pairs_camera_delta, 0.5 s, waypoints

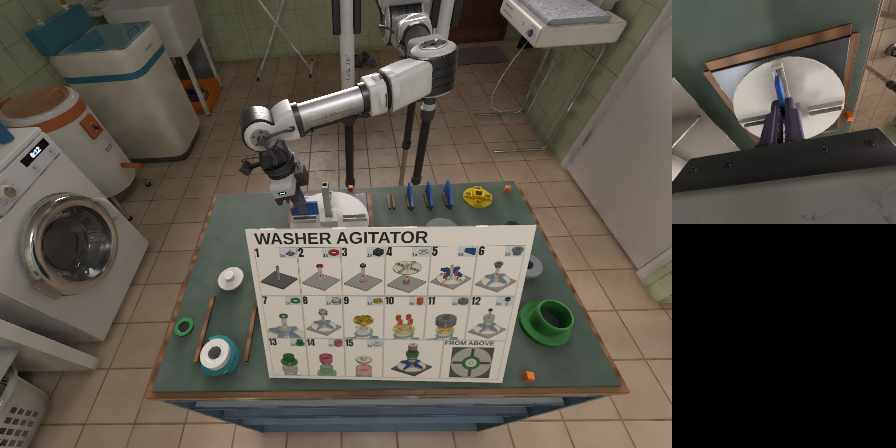R -80 -42 728, 28 60 75, 0 -78 62, 5. Base. Camera 627, -7 -62 -78

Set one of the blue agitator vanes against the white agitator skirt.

position x=+4 y=+14 z=+17 rotation rx=+0.0 ry=+0.2 rz=+0.2 grip=-5
